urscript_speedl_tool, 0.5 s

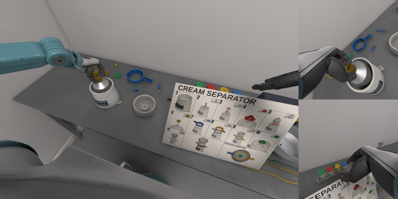R 342 255 250, -26 79 56, 90 0 43, 26, tips 15 19 124, 15 75 126, 7 44 74. L -256 414 446, 0 100 -1, -32 -1 -95, 35, tips 15 -21 125, 24 -72 125, 7 -72 125. Base. Head 20 53. Camera 590, 0 80 60, 100 0 0

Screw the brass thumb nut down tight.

speedl(in_tool([0.000, 0.000, 0.000, 0.00, 0.00, 0.00]), a=5) # right
rq_move(187) # right
set_thumb([0.000, 0.000, 0.000]) # right
set_index([0.000, 0.000, 0.000]) # right
set_middle([0.000, 0.000, 0.000]) # right
speedl(in_tool([0.000, -0.001, -0.001, 0.00, 0.00, -1.67]), a=5) # left
rq_move(159) # left
set_thumb([0.000, 0.000, 0.000]) # left
set_index([0.000, 0.000, 0.000]) # left
set_middle([0.000, 0.000, 0.000]) # left
set_base([0.000, 0.000, 0.000])
set_head([0.00, 0.00])
